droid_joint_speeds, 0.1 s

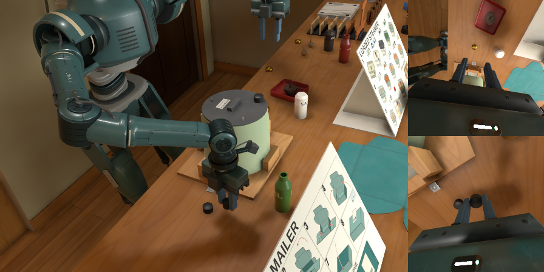R joints 80 42 -97 79 -95 74 -38, 530 -255 42, 1 0 -100, 97 -24 1, 27. L joints 113 58 -103 108 -76 93 -41, 427 267 255, 0 1 -100, 100 -1 0, 38. Torso joints 394. Base. Camera 882 -836 761, -45 66 -60, 86 50 -10

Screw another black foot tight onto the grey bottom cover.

[0.39, 0.03, 0.16, 0.30, 0.20, 0.46, -1.98, 1.00, 0.00, 0.00, 0.00, 0.00, 0.00, 0.00, 0.00, 0.65, -0.001, 0.000, 0.000, 0.00]
